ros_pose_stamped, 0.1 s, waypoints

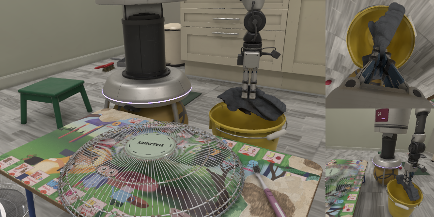R 203 353 348, 0 -1 -100, 90 -44 0, 6. Camera 1178 -129 727, -91 15 -38, 17 98 -4
pose: {position: {x: 0.2028, y: 0.3525, z: 0.3475}, orientation: {x: 0.849, y: 0.528, z: -0.001, w: 0.003}}
gripper: {position: 0.0061}

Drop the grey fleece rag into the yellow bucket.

pose: {position: {x: 0.2030, y: 0.3518, z: 0.3375}, orientation: {x: 0.848, y: 0.530, z: 0.005, w: 0.000}}
gripper: {position: 0.0058}
